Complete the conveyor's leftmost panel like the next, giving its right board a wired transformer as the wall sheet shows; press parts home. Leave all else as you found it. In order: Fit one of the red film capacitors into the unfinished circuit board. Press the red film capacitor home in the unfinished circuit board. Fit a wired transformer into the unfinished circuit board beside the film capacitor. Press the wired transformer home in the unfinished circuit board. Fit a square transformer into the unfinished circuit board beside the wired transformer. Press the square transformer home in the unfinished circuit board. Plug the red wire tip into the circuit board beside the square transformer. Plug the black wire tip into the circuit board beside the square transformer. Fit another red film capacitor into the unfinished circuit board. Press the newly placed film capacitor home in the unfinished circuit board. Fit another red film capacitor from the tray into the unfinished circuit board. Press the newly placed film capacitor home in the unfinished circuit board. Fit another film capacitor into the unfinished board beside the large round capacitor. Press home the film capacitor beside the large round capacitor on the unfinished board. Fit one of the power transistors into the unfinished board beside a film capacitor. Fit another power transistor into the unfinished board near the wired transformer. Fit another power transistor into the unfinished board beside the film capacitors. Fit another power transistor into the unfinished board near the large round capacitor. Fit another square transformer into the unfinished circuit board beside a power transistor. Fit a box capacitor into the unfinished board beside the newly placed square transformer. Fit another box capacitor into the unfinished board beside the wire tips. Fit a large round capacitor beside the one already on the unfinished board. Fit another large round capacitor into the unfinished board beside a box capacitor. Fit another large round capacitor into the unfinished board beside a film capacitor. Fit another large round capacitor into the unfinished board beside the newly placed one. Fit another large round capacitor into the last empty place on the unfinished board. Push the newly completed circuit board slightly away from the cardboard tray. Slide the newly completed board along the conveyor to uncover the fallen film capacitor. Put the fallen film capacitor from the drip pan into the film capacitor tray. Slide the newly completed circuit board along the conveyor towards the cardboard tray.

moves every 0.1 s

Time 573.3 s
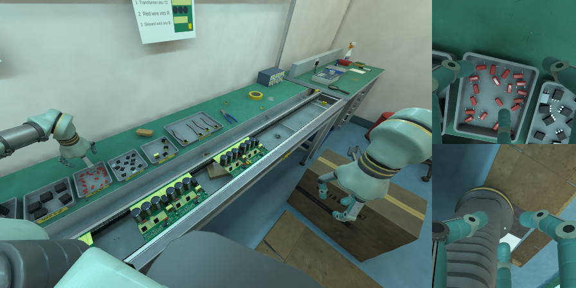C542 R585602303500600501565501424044t500469646i526515646m474515647e639527252 L364637363482597514511488599085t500557647i541477647m458476647e378559286 E522542

L511504489496498495500t500491500i490506491m510506493
L512504489496499495500t500491500i489506487m511506489
L512504489496499495500t500491499i490506490m511506489
L512504489496499496500t500488493i490505494m510505492
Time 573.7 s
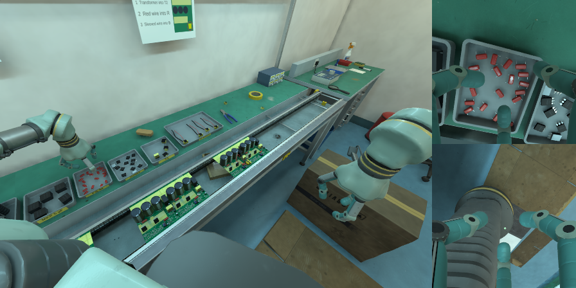C542 R585602303500600501565501424044t500469646i526515646m474515647e639527252 L367638360487599510508491599057t500546646i527484634m472484635e378559285 E522542

L512504489496498496500t500488490i491505498m509505496
L512504489496498496500t500488487i490506499m508504498
L512504489496498495500t500489491i495503499m505503499
L512504489496499495500t500491495i495503500m505503500
